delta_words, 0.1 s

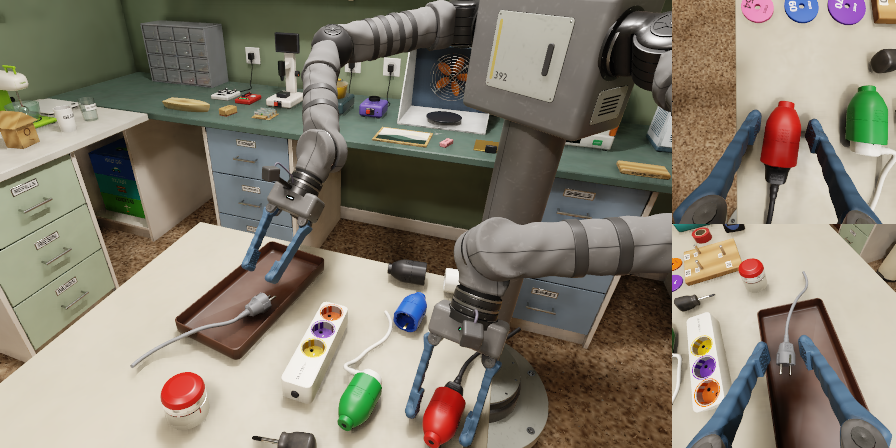R -134 485 625, -44 70 -57, -83 -6 56, 41. L 154 555 371, -25 88 -41, -85 0 52, 64. Camera 1345, 0 53 85, 100 -1 0

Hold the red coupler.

R right 28 up 21 away 4 ccw 12 tipleft 6 close 8 L left 2 down 12 near 2 tipaway 0 close 40
